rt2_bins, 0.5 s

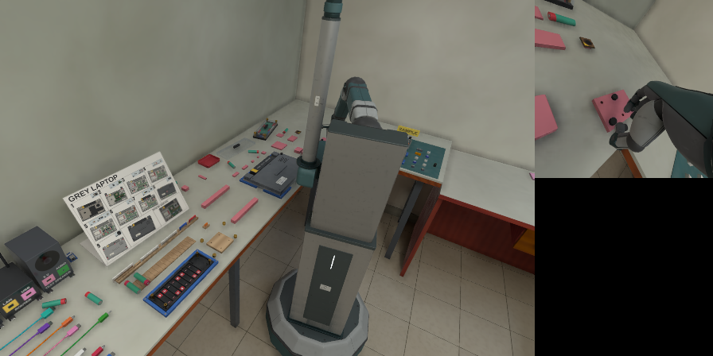R 735 175 839, -1 0 -100, 97 23 -1, 14, tips 18 26 107, 17 67 108, 7 44 74. Base. Camera -998 52 1737, 78 23 -58, 32 -95 5

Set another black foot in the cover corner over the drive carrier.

0 127 129 104 128 128 128 217 128 128 128 128 128 128 128 128 128 128 128 128
